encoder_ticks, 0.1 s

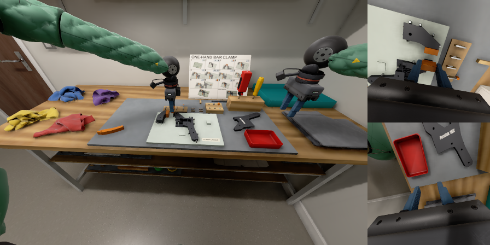R joints 128 73 -114 123 -75 94 -41, 593 -401 155, 0 0 -100, 100 0 0, 43. L joints 126 32 -126 111 -66 67 154, 710 95 78, 0 0 -100, 100 0 0, 35. Torso joints 484. Base. Head 3 38. Camera 146 2 434, 78 4 -63, 5 -100 0
3507,2877,746,3453,1200,3121,1580,43,3479,2410,613,3309,1296,2807,3804,35,484,0,0,2048,2084,2486

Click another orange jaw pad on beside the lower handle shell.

3507,2877,746,3453,1200,3121,1580,43,3477,2409,612,3310,1295,2806,3804,24,484,0,0,2048,2084,2486
